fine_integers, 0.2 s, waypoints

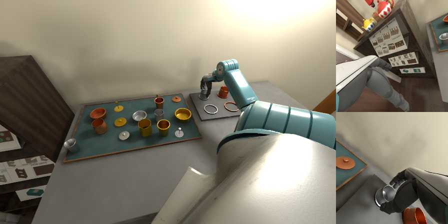R 354 -698 868, 3 2 -100, 73 -68 1, 58, tips 14 9 125, 21 83 126, 4 83 125. L 516 257 1015, 0 0 -100, -100 0 0, 96, tips 15 12 123, 21 -106 124, 4 -106 125. Base. Head -52 45. Camera 132 -64 1329, 44 -55 -71, -79 -62 0
35369,-69768,86780,-28751,-12542,-470,5850,1439,944,12460,2082,8327,12560,356,8260,12546,51601,25696,101479,22214,-22208,4,9600,1519,1200,12309,2118,-10566,12424,410,-10620,12530,0,0,0,-9037,7868

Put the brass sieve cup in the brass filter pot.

35804,-67895,89280,-28523,-13040,-468,7410,1543,209,12453,2080,9139,12549,358,9114,12540,51602,25704,101480,22213,-22203,10,9600,1519,1200,12309,2117,-10566,12424,410,-10620,12530,0,0,0,-9026,7865
